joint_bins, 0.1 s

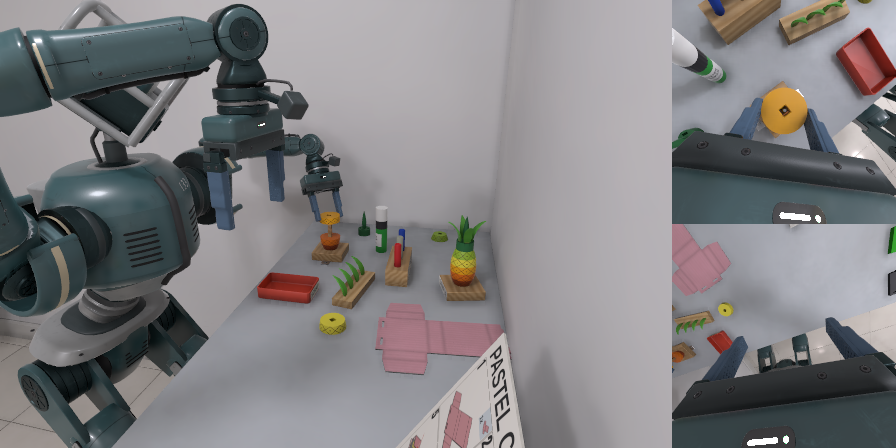R joints 147 24 -115 85 -40 98 -126, 403 -107 358, 0 0 -100, 0 -100 0, 110. L joints 84 131 -81 119 120 -74 -55, 232 489 124, 37 -32 -87, -65 -76 1, 58. Torso joints 255. Base. Camera 730 -563 535, -39 85 -35, 92 40 -3

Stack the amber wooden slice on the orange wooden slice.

128 128 128 128 128 128 128 255 128 128 122 128 126 133 125 111 128 128 128 128
